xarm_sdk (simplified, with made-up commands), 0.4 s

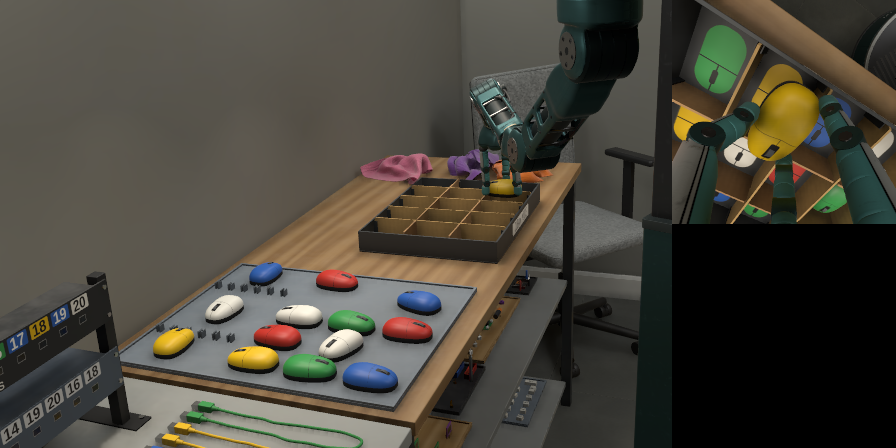R 529 -368 95, -3 -9 -100, -38 92 -7, 66, tips 0 -35 160, 39 23 164, -38 22 164. Base. Camera -644 1290 701, 69 -65 -32, -70 -71 -7
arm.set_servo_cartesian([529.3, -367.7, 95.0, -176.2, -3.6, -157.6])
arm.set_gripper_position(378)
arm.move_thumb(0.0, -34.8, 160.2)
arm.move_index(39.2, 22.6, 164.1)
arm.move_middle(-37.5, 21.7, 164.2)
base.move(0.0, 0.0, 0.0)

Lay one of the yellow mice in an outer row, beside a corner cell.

arm.set_servo_cartesian([528.7, -379.7, 95.9, -175.2, -3.5, -157.6])
arm.set_gripper_position(294)
arm.move_thumb(0.0, -28.4, 159.1)
arm.move_index(35.4, 21.7, 164.1)
arm.move_middle(-31.0, 18.9, 164.2)
